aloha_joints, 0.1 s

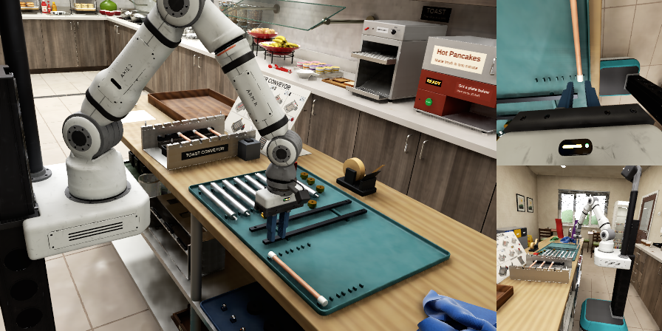R joints 46 32 114 1 33 42, 394 -348 79, 1 0 -100, -100 -2 -1, 21. Torso joints 582. Base. Camera -152 -1054 635, 50 77 -39, 85 -52 6
[0.809, 0.565, 1.993, 0.011, 0.583, 0.728, 0.19, 0.582, 0.000, 0.000, 0.000]

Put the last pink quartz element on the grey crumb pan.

[0.821, 0.574, 1.975, 0.003, 0.587, 0.722, 0.19, 0.582, 0.000, 0.000, 0.000]
